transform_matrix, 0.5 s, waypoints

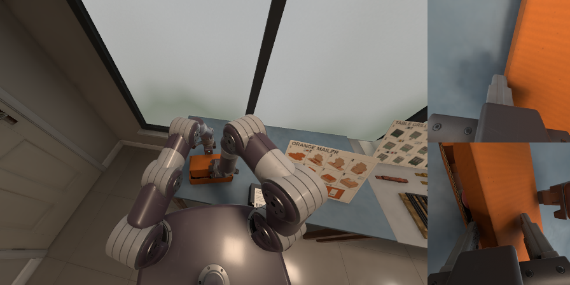R 391 -38 128, 46 22 -86, 89 -7 45, 65. L 527 -25 82, 8 -3 -100, -100 1 -8, 0. Base. Camera 17 -8 870, 60 -6 -80, -9 -100 0
right matrix: -0.042 0.889 0.456 0.391 0.972 -0.069 0.224 -0.038 0.231 0.453 -0.861 0.128; gripper: 0.065
left matrix: -0.013 -0.997 0.083 0.527 -0.999 0.010 -0.035 -0.025 0.034 -0.083 -0.996 0.082; gripper: 0.000
base: 0.000 0.000 0.000

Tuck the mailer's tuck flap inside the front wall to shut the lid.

right matrix: -0.034 0.904 0.426 0.391 0.976 -0.061 0.208 -0.038 0.214 0.423 -0.880 0.117
left matrix: -0.013 -0.997 0.080 0.527 -0.999 0.010 -0.034 -0.025 0.034 -0.080 -0.996 0.081
